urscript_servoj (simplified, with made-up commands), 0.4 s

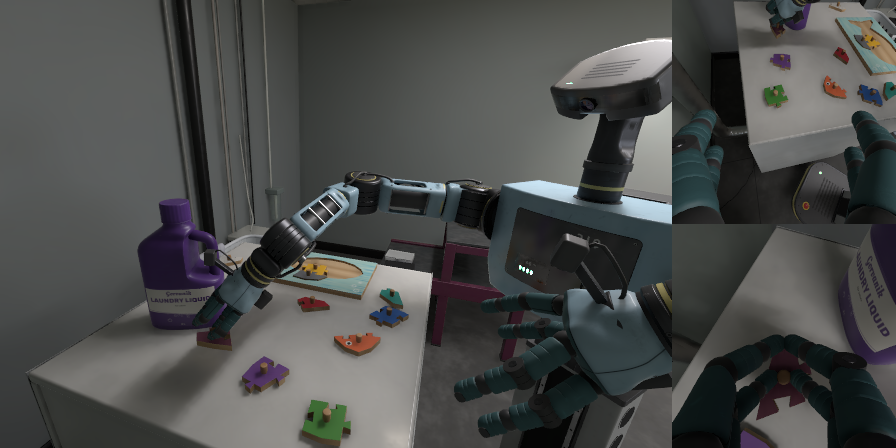R joints 97 38 -102 78 -124 67 -17, 694 -272 90, 62 -27 -74, -40 -92 0, 0, tips 19 -6 131, 19 7 131, -19 12 132, -19 -13 132. L joints 45 40 -12 126 -94 93 -86, 443 115 232, 34 -69 -64, -85 -52 10, 112, tips 19 66 131, 19 -66 131, -19 -66 131, -19 66 131. Torso joints 764. Base. Camera 711 276 464, -43 -84 -33, -89 45 2
right: servoj([1.6879, 0.6648, -1.7731, 1.3660, -2.1676, 1.1719, -0.2903])
right: rq_move(255)
right: set_thumb([0.019, -0.006, 0.131])
right: set_index([0.019, 0.007, 0.131])
right: set_middle([-0.019, 0.012, 0.132])
right: set_ring([-0.019, -0.013, 0.132])
left: servoj([0.7939, 0.6957, -0.2082, 2.1947, -1.6406, 1.6279, -1.4971])
left: rq_move(0)
left: set_thumb([0.019, 0.066, 0.131])
left: set_index([0.019, -0.066, 0.131])
left: set_middle([-0.019, -0.066, 0.131])
left: set_ring([-0.019, 0.066, 0.131])
set_torso([0.764])
set_base([0.000, 0.000, 0.0000])

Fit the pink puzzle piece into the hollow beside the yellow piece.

right: servoj([1.7665, 1.0090, -1.8177, 1.7291, -2.2130, 1.2998, -0.1564])
right: set_thumb([0.019, -0.004, 0.130])
right: set_index([0.019, 0.003, 0.129])
right: set_middle([-0.019, 0.006, 0.130])
right: set_ring([-0.019, -0.007, 0.129])
left: servoj([0.7896, 0.6964, -0.2086, 2.1952, -1.6432, 1.6259, -1.4996])
set_torso([0.765])
set_base([0.000, 0.000, 0.0002])
